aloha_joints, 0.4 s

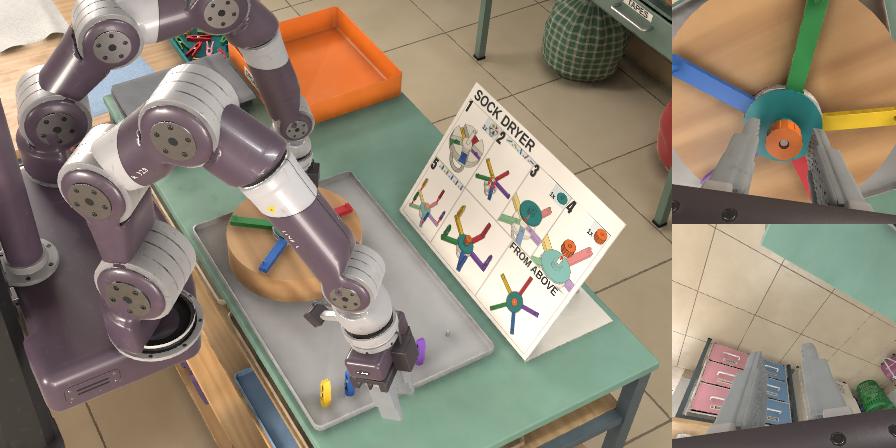R joints 46 -10 42 111 0 20 6, 297 -434 1150, 20 -21 -96, 78 63 2, 33. L joints -12 39 30 95 -1 17 -22, 422 110 967, -1 1 -100, 57 82 0, 44. Torso joints 868. Base. Camera -159 -1072 2247, 35 62 -71, 87 -49 1
[-0.217, 0.681, 0.517, 1.653, -0.014, 0.299, -0.379, 0.46, 0.803, -0.170, 0.738, 1.941, -0.006, 0.343, 0.100, 0.35, 0.868, 0.000, 0.000, 0.000]

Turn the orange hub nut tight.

[-0.217, 0.680, 0.524, 1.642, -0.010, 0.306, 0.509, 0.46, 0.803, -0.171, 0.738, 1.941, -0.006, 0.343, 0.100, 0.35, 0.868, 0.000, 0.000, 0.000]
